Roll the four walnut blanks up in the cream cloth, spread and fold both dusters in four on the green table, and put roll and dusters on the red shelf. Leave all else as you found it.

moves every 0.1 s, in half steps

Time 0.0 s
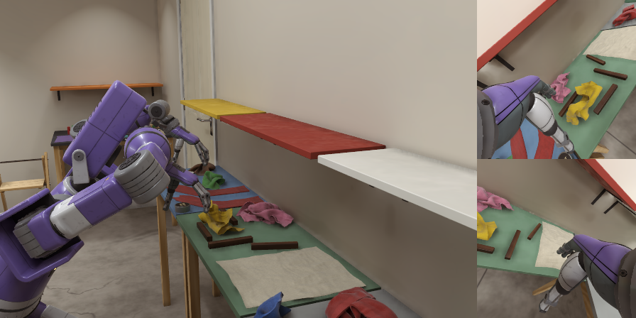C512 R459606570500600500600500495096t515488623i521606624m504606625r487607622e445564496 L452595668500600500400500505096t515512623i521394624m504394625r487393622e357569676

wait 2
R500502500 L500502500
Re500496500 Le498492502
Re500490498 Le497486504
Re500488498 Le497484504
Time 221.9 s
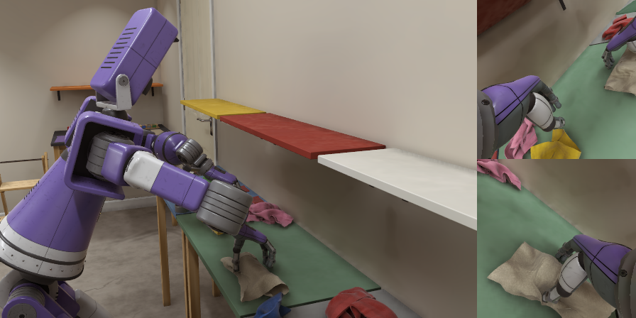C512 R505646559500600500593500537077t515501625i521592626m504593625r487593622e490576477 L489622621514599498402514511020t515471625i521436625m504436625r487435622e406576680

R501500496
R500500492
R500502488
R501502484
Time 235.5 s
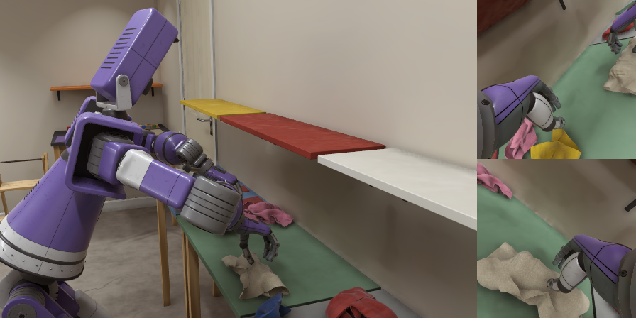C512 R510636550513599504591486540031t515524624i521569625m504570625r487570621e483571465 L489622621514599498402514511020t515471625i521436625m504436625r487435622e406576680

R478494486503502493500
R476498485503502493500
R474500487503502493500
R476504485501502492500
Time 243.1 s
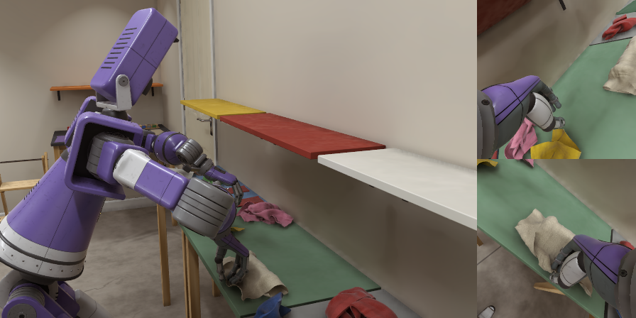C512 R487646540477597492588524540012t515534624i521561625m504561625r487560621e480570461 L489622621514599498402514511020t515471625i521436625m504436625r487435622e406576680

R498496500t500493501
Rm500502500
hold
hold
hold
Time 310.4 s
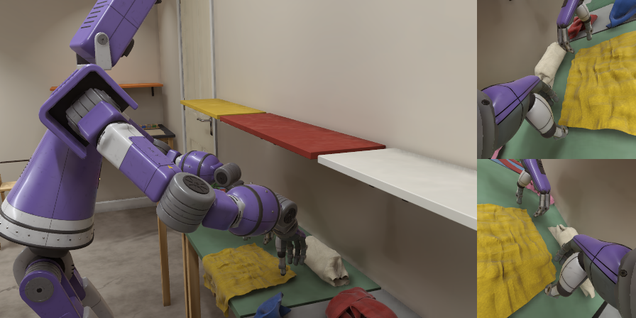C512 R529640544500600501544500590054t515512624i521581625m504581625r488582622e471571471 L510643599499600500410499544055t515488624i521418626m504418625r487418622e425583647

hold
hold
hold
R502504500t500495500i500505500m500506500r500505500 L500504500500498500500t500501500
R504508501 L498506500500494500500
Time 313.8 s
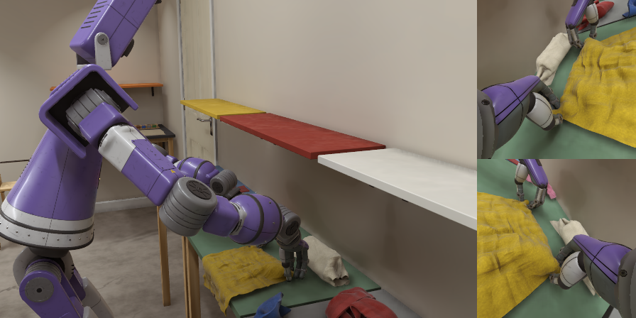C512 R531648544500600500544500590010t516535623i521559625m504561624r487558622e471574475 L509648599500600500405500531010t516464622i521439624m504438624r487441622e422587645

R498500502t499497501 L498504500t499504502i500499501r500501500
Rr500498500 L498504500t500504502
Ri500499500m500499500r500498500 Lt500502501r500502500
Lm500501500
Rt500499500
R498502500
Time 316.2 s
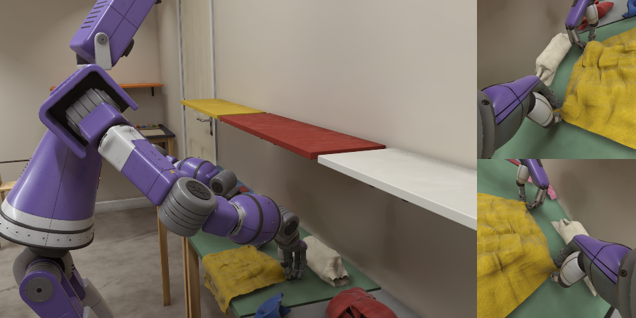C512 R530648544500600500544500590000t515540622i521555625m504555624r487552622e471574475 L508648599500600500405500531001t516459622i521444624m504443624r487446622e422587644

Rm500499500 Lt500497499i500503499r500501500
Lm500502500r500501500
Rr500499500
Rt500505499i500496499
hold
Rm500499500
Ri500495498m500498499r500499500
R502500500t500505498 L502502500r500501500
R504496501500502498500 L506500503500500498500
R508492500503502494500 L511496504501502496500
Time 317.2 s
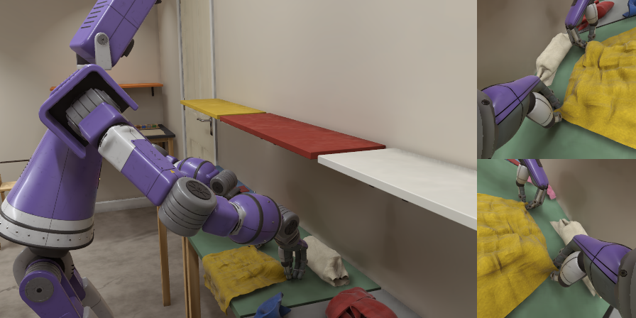C512 R531647545501600500545499589000t516540623i521554625m504553624r488550622e471574475 L509648599501600500405501531000t516459622i521444624m504444625r487447622e422587644

R513490498503502493500 L517490505501502494500
R514488499503502493500 L522488504503502493500
R516488501501502492500 L521490506503504493500
R518488501501504492500 L521490506504504491500
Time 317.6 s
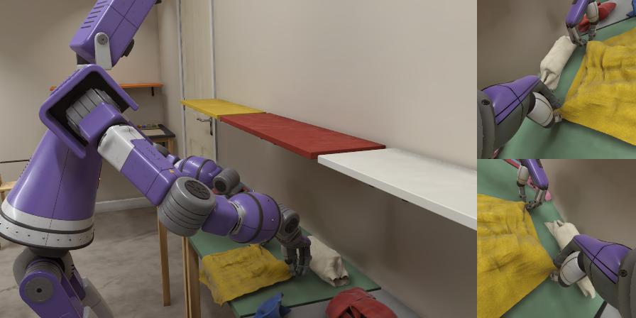C512 R534645544506600502546496589000t516540623i521554625m504553624r488550622e471574474 L513646600505600502406504533000t516459622i521444624m504444625r487447622e424586644

R520490504504504491500 L521490506504504491500
R518490503504502489500 L521490506504504489500
R518490503504502489500 L521490506504504489500
R518486503504504489500 L519490506504504489500
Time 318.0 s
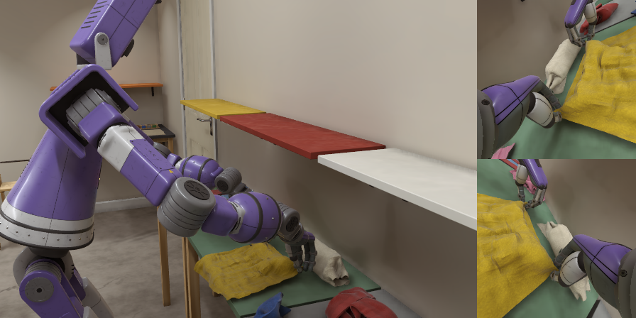C512 R538643545513599504548490587000t516540623i521554625m504553624r488550622e470574474 L518644601513599505407510536000t516459622i521444624m504444625r487447622e425586644

R516486503504504489500 L517486505504504489500
R514484503504502489500 L515484505504502489500
R512482502504502489500 L514482503502500488500
R512480502504504489500 L512482502502500488500
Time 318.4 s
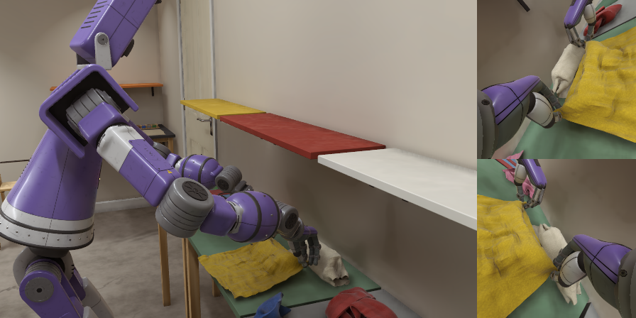C512 R542639546523597507548482586000t516540623i521554625m504553624r488550622e470574473 L522640602522597507409518538000t516459622i521444624m504444625r487447622e425586644

R512480502506504489500 L509480504504500489500
R510482502504502491500 L509480504504500491500
R508486501503502493500 L508486501503500493500i499503499
R506492501 L506490501
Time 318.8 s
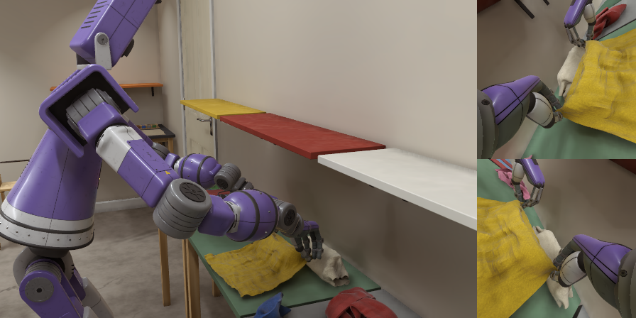C512 R544635547529595510549476584000t516540623i522554625m504553624r488550622e469574472 L524636603529595510410523538000t516459622i521444624m504444625r487447622e424586644

R502498500 L502496498500500498500
hold
hold
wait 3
R498496500500500498500 L500496500
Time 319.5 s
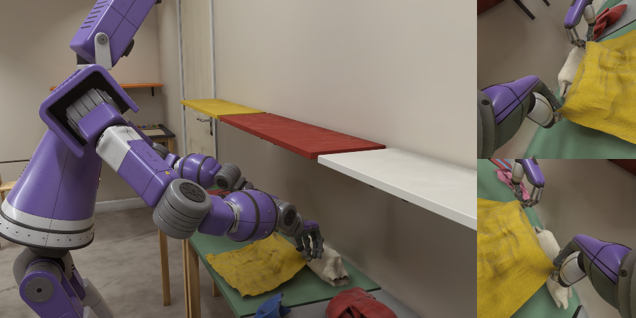C512 R544635547529595510549476584000t516540623i522554625m504553624r488550622e469574472 L524636603529595510411523538000t516459622i520444624m504444625r487447622e424586644

R496490497501500496500 L502490500500500498500
R494486497501500496500 L504482503501500494500
R493482497501500494500 L504478503503500494500
R491478496501500494500 L504476501503500494500
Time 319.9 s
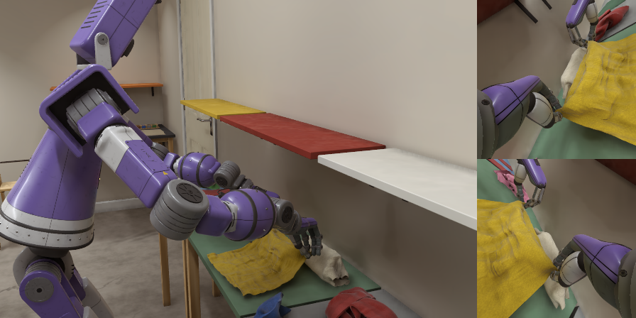C512 R543632546532594511548474584000t515540623i522554625m504553624r488550622e467574469 L525633603532594511411525539000t516459622i520444624m504444625r487447622e424586645

R489478494503500494500 L502474498501500494500
R487480493503500494500 L496476497501500494500
R485482493501500492500 L491478494501500492500
R481482492501500492500 L483482493503500493500
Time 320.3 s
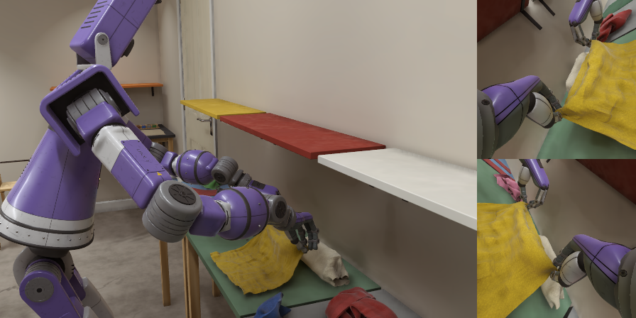C512 R541628545536593512547471583000t515540623i522554625m504553624r488550622e464574466 L525628603535593512412529539000t516459622i520444624m504444625r487447622e422586646

R478482490503500494500 L478482490503500494500e482504509
R476484485503500494500 L474482487501500494500e478506508
R474486485503500493500 L470488486501500492500e475510503
R472492485503500493500 L466494485501498492500
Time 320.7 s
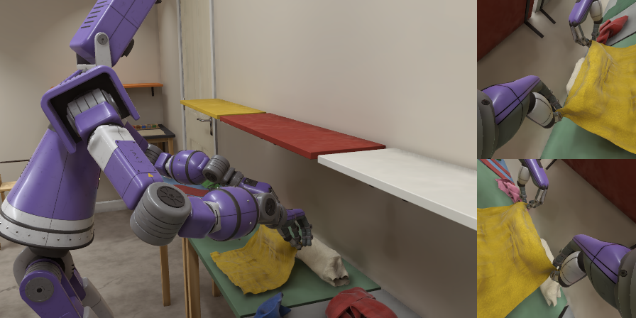C512 R536624542541590514545466583000t515540623i522554625m504553624r488550622e459573460 L519624600541590513414533539000t516459622i520444624m504444625r487447622e418588647

R472496487503502494500 L466496483501498494500
R470500484501502494500 L467500482501498494500
R469500482501502494500 L465502481501498494500
R471502482503502494500 L465502481501500494500
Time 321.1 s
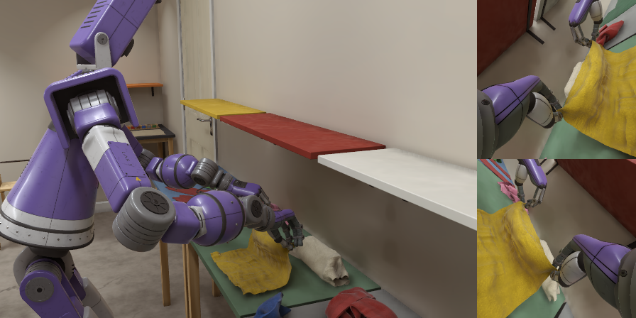C512 R530623539546588515545463582000t515540623i522554625m504553624r488550622e452574456 L512623596545588515415537538000t516459622i520444624m504444625r487447622e411592645

R470502484503502494500 L465502481501498494500
R470502484503502494500 L465504481501498494500
R471502482503502494500 L467504482501498494500
R476502485 L472502485501498494500
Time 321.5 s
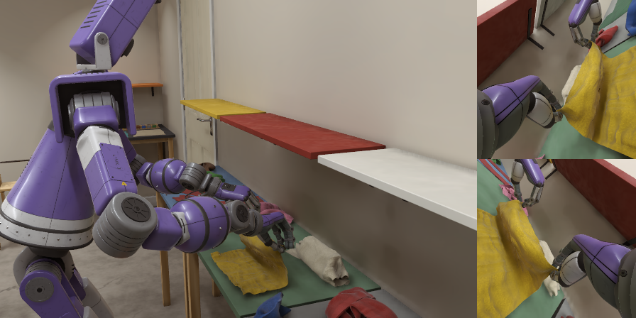C512 R524624535549585516544459580000t515540623i522554625m504553624r488550622e443575453 L505624593549586516417540538000t516459622i520444624m504444625r487447622e404596643

R483502491500500498500 L480500488
R493502495500500498500 L491502494
hold
R500500500
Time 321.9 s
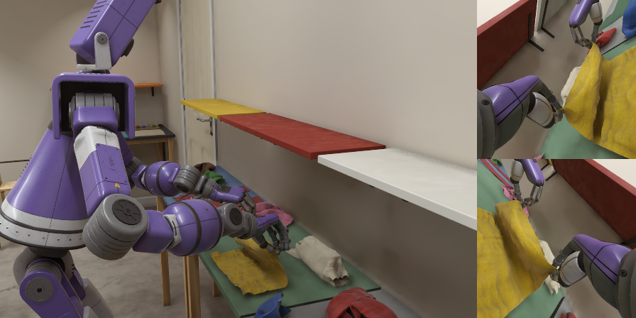C512 R522624534550585517544458580000t515540623i522554625m504553624r488550622e440576452 L502624591550585516417541537000t516459622i520444624m504444625r487447622e402597642

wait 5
L500498500
hold
hold
hold
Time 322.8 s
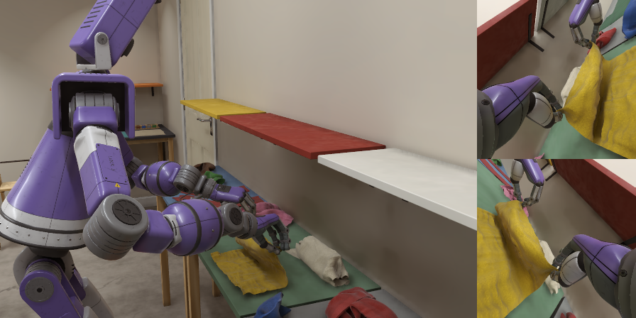C512 R522624534550585517544458580000t515540623i522554625m504553624r488550622e440576452 L503624591550585516417541537000t516459622i520444624m504444625r487447622e402597642

R494502497501500496500 L494502497503500496500
R489504494503500493500 L487504493503500493500
R481508490504500489500 L480508488504500489500
R480508488505500487500 L476508487505500487500e468512488
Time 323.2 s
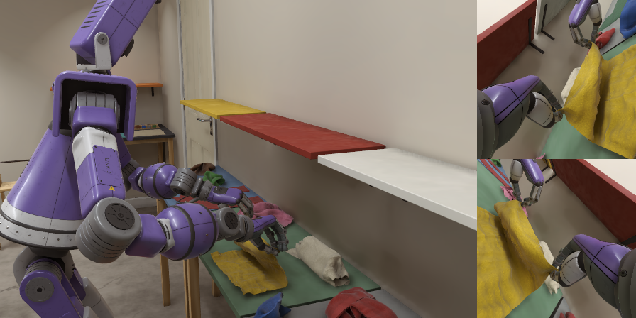C512 R520624533554582518542455579000t515540623i522554625m504553624r488550622e436578451 L500624590554582518419544538000t515459622i520444624m504444625r487447622e398599640

R478510486505500485500 L472512485505500485500
R479510484505500485500 L472512485505500485500
R476512485505500485500 L472512485505500485500
R478512486505500485500 L474512487505500485500
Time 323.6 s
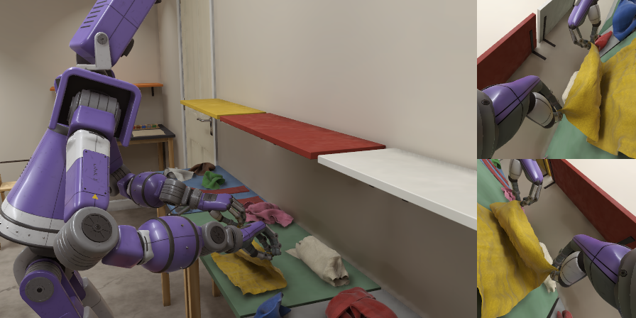C512 R515626530563575522536447577000t515540623i522554625m504553624r488550622e425582452 L495626587562575521424552540000t515459622i520444624m504444625r487447622e390602636

R478514486505500485500 L474514487505500485500
R478516486505502487500 L476514487505500485500
R478516488505502485500 L474516487505500485500
R480516488503500484500 L474516487505500487500
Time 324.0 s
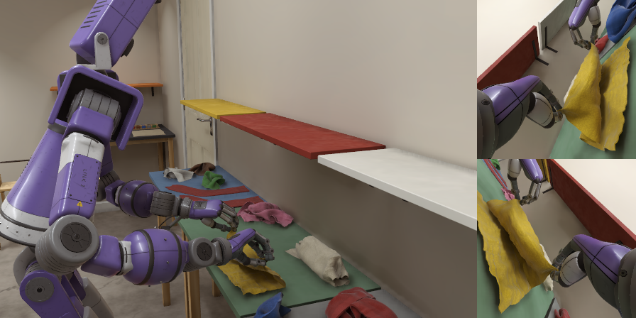C512 R511629527571567524530441575000t515540623i522554625m504553624r488550622e415586456 L490629584570567523431558542000t515459622i520444624m504444625r487447622e380604630

R484514489502500488500 L479514490504500489500
R489510492501500492500 L487508493504500491500
R494506497 L493506497
hold
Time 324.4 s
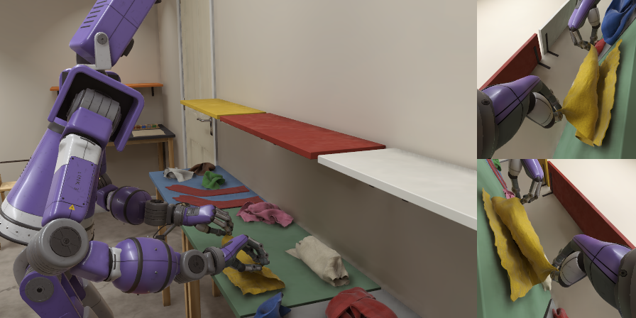C512 R509631526575562525526438574000t515541622i522555625m504553624r488550622e410588458 L487631582575562525434562544000t515459622i520444624m504444625r487447622e375605626

L500500500
hold
L502498500
R502498500499500496500 L504496501503502496500
R506496503498498489500 L507494503507502493500
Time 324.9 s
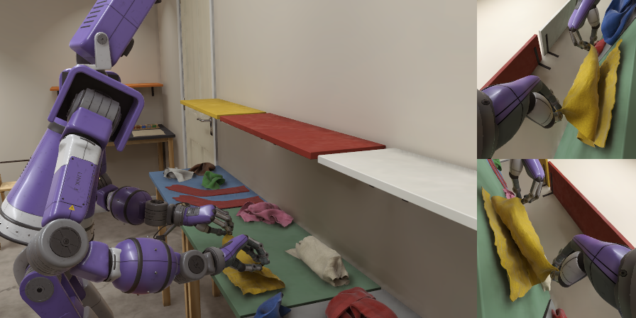C512 R509631526576560525525438574000t515541622i522555625m504553624r488550622e410588458 L487630582576560525436562545000t515459622i520444624m504444625r487447622e376605627

R509494506497496485500 L513492507512504490500
R511492506495494481500 L519488508516506489500e518498514
R511490506494494478500 L519488508519506487500e519498516
R513492507492494478500 L519488508517506485500
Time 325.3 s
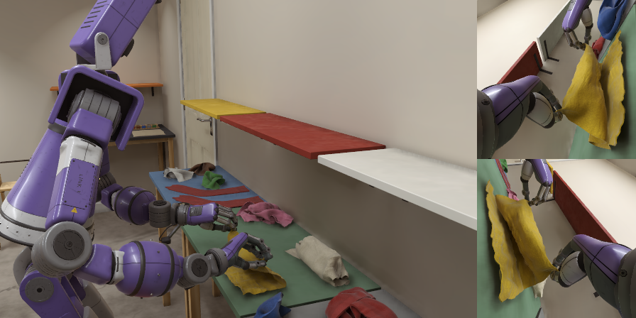C512 R511628527583550526513438577000t515541622i522555625m504553624r488550622e411590460 L491628584581550529443561555000t515459622i520444624m504444625r487447622e379605629

R513492507494494478500 L519488510517506485500
R513490507494492478500e507514516 L521486510519506485500
R513490507494492478500e507514516 L521488510519506487500
R513492507494494478500e512510514 L519488508519508487500
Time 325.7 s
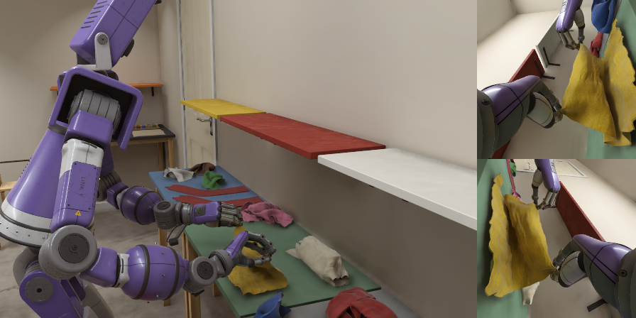C512 R514626529588537528499441581000t515541622i522555625m504553624r488550622e413593463 L496624586587538531452559565000t516459622i520444624m504444625r487447622e382604631

R513492507494494477500 L519486508517508487500i500504499
R511492504494494478500 L519488510517506487500
R509496504495496485500 L515492509514504488500
R507496503496498487500 L511492506510504492500t500497499
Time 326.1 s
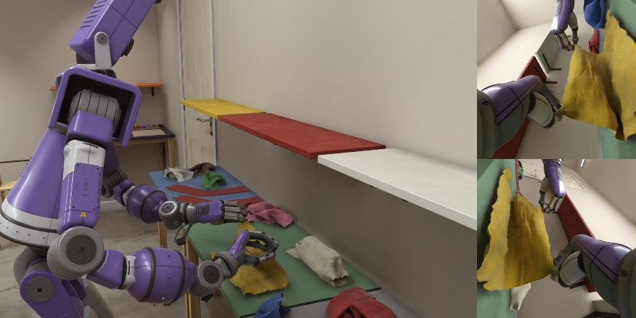C512 R517624530592526530488445583000t515541622i522555625m504553624r488550622e415594465 L499622588592526530460555574000t515459622i521444625m504444624r487447622e387602635

R504498503497498493500 L507494503505502495500
R502498500 Lm500501500
hold
hold
hold
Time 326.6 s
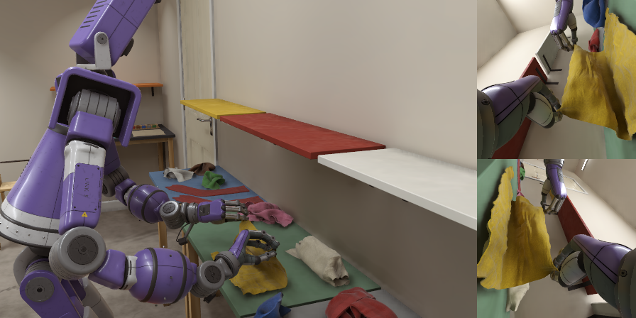C512 R517624530592524531487446583000t515541622i522555625m504553624r488550622e416595466 L500621588592524530461554574000t515459622i521444625m504445625r487447622e388602636

R500500500500500498500 L504498501502500498500
R502500500499500494500 L507496503
R504500501500500492500 L513494505505500495500
R506498503498500491500 L517492507507502493500
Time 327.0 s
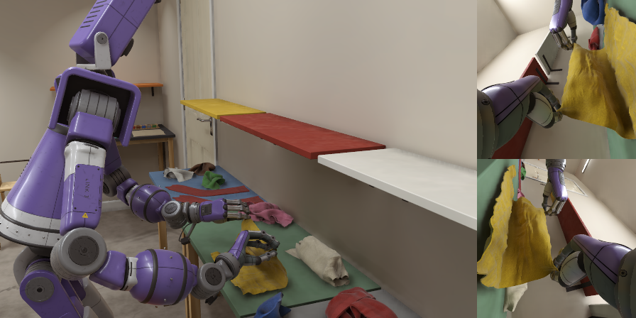C512 R518624531593521531484446583000t515541622i522555625m504553624r488550622e416595467 L502620588593521531463553576000t515459622i521444625m504445625r487447622e390602636

R506498503498498489500 L519490508507502493500t501497499
R506498503498498489500 L519490510507500493500
R506500503498500489500 L519492508508500491500
R504498501500500490500 L519492508508502491500
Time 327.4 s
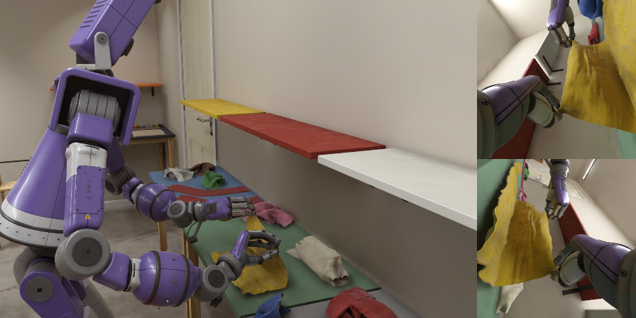C512 R519623531594514531480449584000t515541622i522555625m504553624r488550622e417597469 L506618590594514531466551579000t515458622i521444625m504445625r487447622e394601637

R504498501500500492500 L515494507505502495500
R504498501499500494500 L511494506503500496500
R502500500
hold
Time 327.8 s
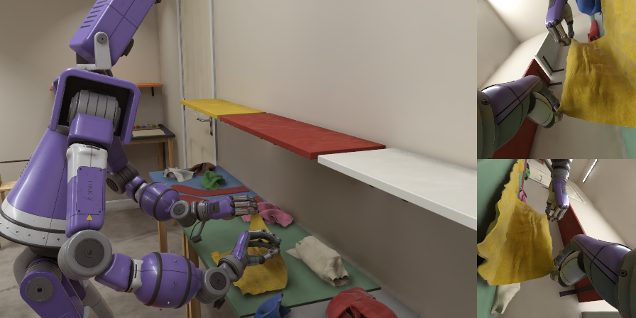C512 R519622532594510531478450584000t515541622i522555625m504553624r488550622e418598471 L508617591594511531468550580000t516458622i521444625m504445625r487447622e396600638

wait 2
R498502498498500500500 L496502497502500498500
R496502497 L491504496505500497500
R493502495496500497500 L483506493507500497500
R491502494497500495500 L477506492509500498500
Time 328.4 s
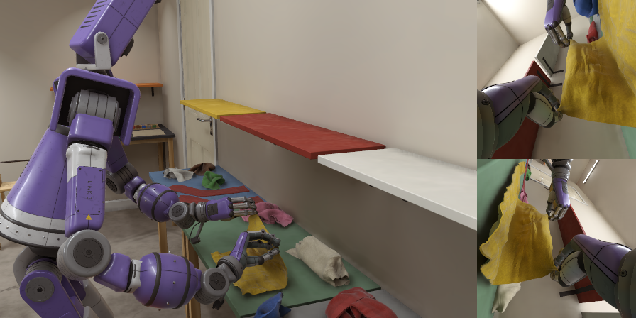C512 R519623531594510531477451584000t515541622i522555625m504553624r488550622e417597470 L507617590595509531468549581000t516458622i521444625m504445625r487447622e395600638

R491504494497498495500 L474508489509500496500
R491504494496498497500 L473508491509500496500
R491504494497500495500 L475508491509500494500
R491506494497500493500 L476510489509500494500
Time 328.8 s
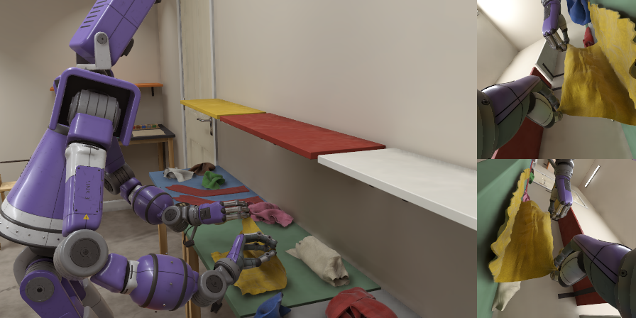C512 R517623530594508532475454585000t515541622i522555625m504553624r488550622e416597470 L501618588595504532470544585000t516458622i521444625m504445625r487447622e392601638

R489508494497500493500 L476512489509500494500
R489506494498500491500 L477512492509500494500
R489508494496500489500 L477512492508500491500
R487510493496500487500 L478512490508500491500
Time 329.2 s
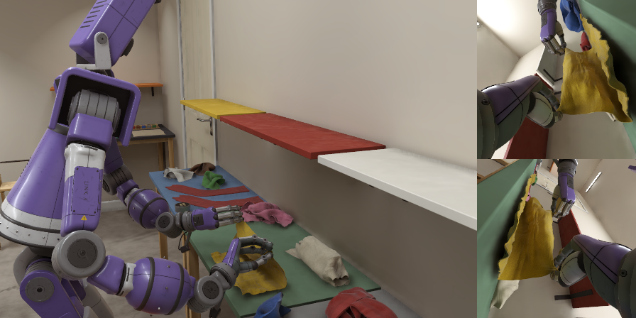C512 R515625529595503532473457586000t515541622i522555625m504553624r488550622e415598471 L496621586595498531472540587000t516458622i521443625m504445625r487447622e391601638

R487510493496500487500 L479514490508500491500
R487510492497502485500 L478516490510500490500
R487510492499502484500 L477516492508500487500
R487512493499500484500 L477516492508500489500
